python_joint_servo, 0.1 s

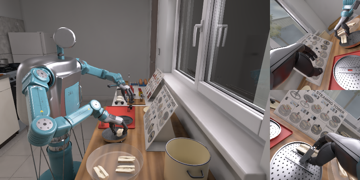R joints 53 50 -70 127 14 -70 79, 486 -148 56, 16 17 -97, 99 2 17, 34, tips 15 22 124, 21 71 125, 4 71 125. L joints 52 61 -54 125 52 -34 18, 500 139 151, 30 -31 -90, -62 65 -44, 40, tips 15 -20 124, 21 -74 125, 4 -75 125. Torso joints 241. Base. Camera 659 -997 573, -9 95 -29, 100 10 1
right.servo_j([0.926, 0.874, -1.219, 2.220, 0.238, -1.214, 1.378])
right.gripper.move(0.034)
right.move_thumb(0.015, 0.022, 0.124)
right.move_index(0.021, 0.071, 0.125)
right.move_middle(0.004, 0.071, 0.125)
left.servo_j([0.916, 1.069, -0.949, 2.185, 0.908, -0.589, 0.312])
left.gripper.move(0.040)
left.move_thumb(0.015, -0.020, 0.124)
left.move_index(0.021, -0.074, 0.125)
left.move_middle(0.004, -0.075, 0.125)
torso.move(0.241)
base.move(0.000, 0.000, 0.000)

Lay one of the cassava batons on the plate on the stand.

right.servo_j([0.999, 0.894, -1.204, 2.269, 0.321, -1.279, 1.354])
right.gripper.move(0.035)
right.move_index(0.021, 0.072, 0.125)
right.move_middle(0.004, 0.072, 0.125)
left.servo_j([0.914, 1.068, -0.950, 2.184, 0.906, -0.587, 0.311])
torso.move(0.242)
